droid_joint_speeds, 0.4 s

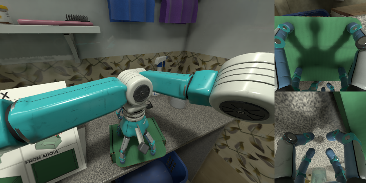R joints 50 3 -37 44 41 -70 -75, 545 -43 47, 11 23 -97, -33 93 18, 35, tips 0 -24 123, 24 0 123, 0 24 123, -24 0 124. L joints 49 -2 -61 70 41 -92 28, 381 -55 77, 1 0 -100, -74 67 -1, 119, tips 0 66 123, 66 0 123, 0 -66 123, -66 0 124. Torso joints 643. Base. Head -12 30. Camera 165 -19 402, 85 -18 -50, -21 -98 0

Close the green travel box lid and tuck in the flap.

[0.01, 0.00, 0.00, -0.02, 0.01, 0.01, -0.01, 0.73, 0.000, 0.000, 0.000, 0.000, 0.000, 0.000, 0.000, 0.000, 0.000, 0.000, 0.000, 0.000, -0.07, 0.04, -0.18, 0.18, -0.30, 0.08, 0.19, 0.07, 0.000, 0.003, 0.002, -0.004, 0.000, 0.004, 0.000, 0.000, 0.000, 0.000, 0.000, 0.000, 0.000, 0.000, 0.000, 0.000, 0.00, 0.00]
